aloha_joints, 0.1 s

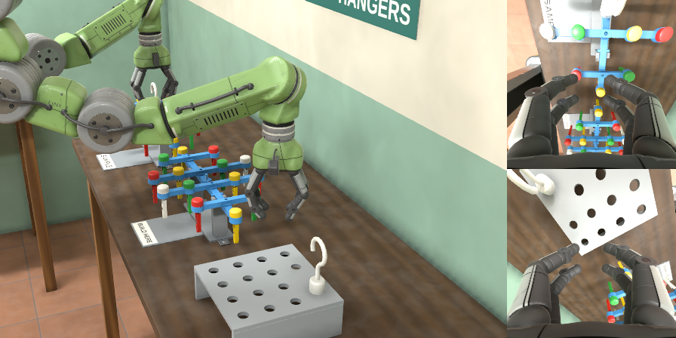R joints 16 4 51 52 128 138 -40, 534 -328 998, -1 1 -100, -88 48 1, 34, tips 19 -25 147, 18 26 146, -18 24 146, -18 -24 146. L joints 17 -20 74 59 120 148 -76, 462 310 1033, 1 0 -100, 100 1 1, 40, tips 18 28 147, 18 -28 147, -18 -28 147, -18 28 147. Torso joints 840. Base. Camera 76 -1335 1584, 34 84 -41, 93 -38 0
[0.291, -0.350, 1.296, 1.026, 2.101, 2.581, -1.331, 0.31, 0.018, 0.028, 0.147, 0.018, -0.028, 0.147, -0.018, -0.028, 0.147, -0.018, 0.028, 0.147, 0.284, 0.068, 0.899, 0.911, 2.231, 2.408, -0.701, 0.27, 0.019, -0.025, 0.147, 0.018, 0.026, 0.146, -0.018, 0.024, 0.146, -0.018, -0.024, 0.146, 0.840, 0.000, 0.000, 0.000]

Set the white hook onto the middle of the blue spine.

[0.298, -0.354, 1.311, 1.017, 2.089, 2.588, -1.345, 0.31, 0.018, 0.028, 0.147, 0.018, -0.028, 0.147, -0.018, -0.028, 0.147, -0.018, 0.028, 0.147, 0.401, 0.195, 0.902, 0.752, 2.276, 2.345, -1.114, 0.28, 0.019, -0.025, 0.147, 0.018, 0.025, 0.146, -0.018, 0.025, 0.146, -0.018, -0.025, 0.146, 0.840, 0.000, 0.000, 0.000]
